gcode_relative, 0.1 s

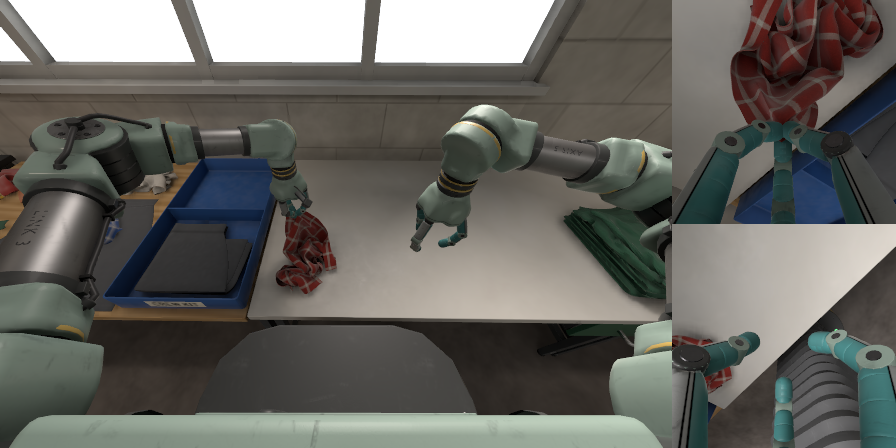R 416 -208 1060, 0 0 -100, -98 -19 0, 52, tips 0 -34 147, 30 17 146, -29 17 147. L 565 121 990, 7 -2 -100, -93 37 -7, 1, tips 0 6 147, 6 -5 146, -9 -7 147. Base. Head 0 49. Camera 105 -1 1466, 66 0 -75, 0 -100 0

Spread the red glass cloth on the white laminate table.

T2 G91 G1 X-2.8 Y-4.6 Z17.9 A-0.1 B-1.1 C-1.4 S50.3
